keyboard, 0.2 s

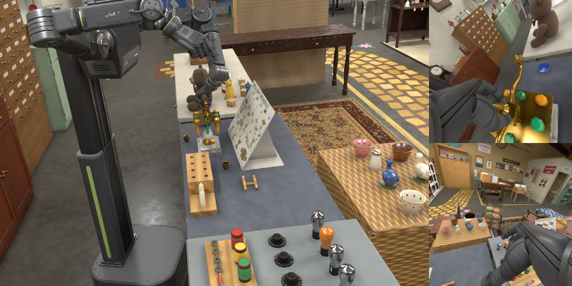R -56 338 1224, 28 87 39, 81 0 -58, 53, tips 12 -5 104, 12 84 105, 5 37 62, -8 34 55, -18 33 50. L -93 740 1807, 1 100 -1, 84 -1 -54, 19, tips 13 -23 104, 21 -55 105, 5 -54 105, -9 -36 47, -18 -35 43. Base. Camera 961, -3 46 89, 100 7 0

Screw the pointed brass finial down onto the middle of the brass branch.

L> e23 x15 thumb 0 -1 -1
